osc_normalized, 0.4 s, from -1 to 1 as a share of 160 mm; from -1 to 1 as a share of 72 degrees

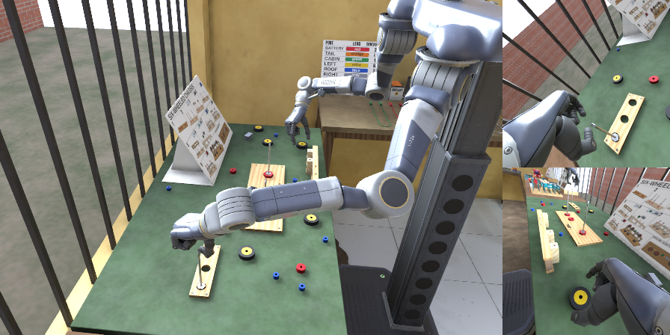R 344 -364 36, -28 31 -91, 70 71 3, 47, tips 15 4 125, 15 89 125, 6 44 74, -10 40 66, -22 39 60. L 610 427 140, 9 -5 -100, -86 49 -10, 12, tips 17 -28 106, 17 -67 108, 6 -43 74, -10 -40 66, -21 -39 60. Base. Camera 424 1051 776, 8 -84 -53, -99 -10 1

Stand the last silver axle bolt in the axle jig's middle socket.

[0.000, 0.000, 0.000, 0.000, 0.000, 0.000, 0.02, 0.000, 0.000, 0.000, 0.000, 0.000, 0.000, 0.000, 0.000, 0.000, 0.000, 0.000, 0.000, 0.000, 0.000, 0.000, -0.005, -0.004, -0.015, 0.000, 0.000, 0.000, 0.79, -0.001, -0.015, 0.003, -0.005, 0.015, 0.004, 0.000, 0.000, 0.000, 0.000, 0.000, 0.000, 0.000, 0.000, 0.000, 0.000, 0.000, 0.000]
